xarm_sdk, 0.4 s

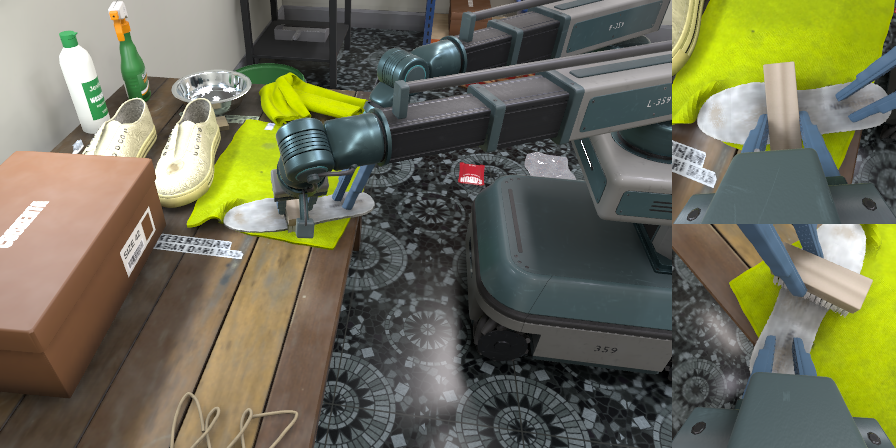R 579 291 22, 35 35 -87, 70 -71 0, 20. L 655 342 35, 21 -54 -82, -93 -37 0, 36. Camera 476 1031 584, 12 -76 -64, -99 -16 0
right.set_servo_cartesian([578.6, 290.5, 21.8, -180.0, -29.5, 44.6])
right.set_gripper_position(218)
left.set_servo_cartesian([655.3, 342.4, 34.7, 179.9, -35.4, -68.2])
left.set_gripper_position(378)

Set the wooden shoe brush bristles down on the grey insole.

right.set_servo_cartesian([578.6, 290.9, 21.9, -179.9, -29.3, 44.5])
right.set_gripper_position(217)
left.set_servo_cartesian([654.7, 342.4, 34.5, 179.9, -35.5, -68.1])
left.set_gripper_position(612)
